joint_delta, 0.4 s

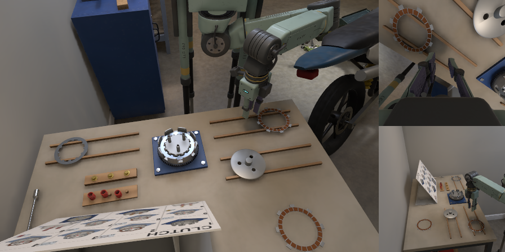R joints -89 104 68 133 64 100 84, 514 115 92, -6 5 -100, 74 -66 -8, 30. Torso joints 619. Base. Camera 1059 -29 661, -63 -7 -77, -7 100 -4

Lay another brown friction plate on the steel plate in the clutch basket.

R323478517487543477916500 B500500500
